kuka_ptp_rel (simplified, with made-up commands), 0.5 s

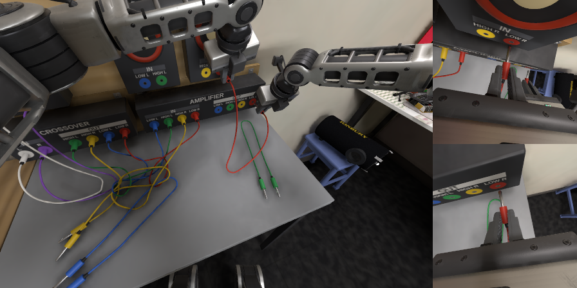R joints 97 37 -111 89 79 -50 38, 584 -155 889, 44 17 -88, 35 -94 0, 12. L joints 96 5 -85 75 66 -88 92, 563 -30 1016, 49 2 -87, 34 -92 17, 12. Torso joints 374. Base. Head 0 49. Camera 118 0 1244, 66 0 -75, 0 -100 0

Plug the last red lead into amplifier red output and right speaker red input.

R: PTP_REL {A1 -1.56, A2 -3.89, A3 1.32, A4 -6.95, A5 2.11, A6 0.30, A7 -3.63}
R: GRIP(0.2)
L: PTP_REL {A1 0.31, A2 -0.50, A3 -0.93, A4 -4.11, A5 0.74, A6 2.13, A7 -3.00}
L: GRIP(0.2)
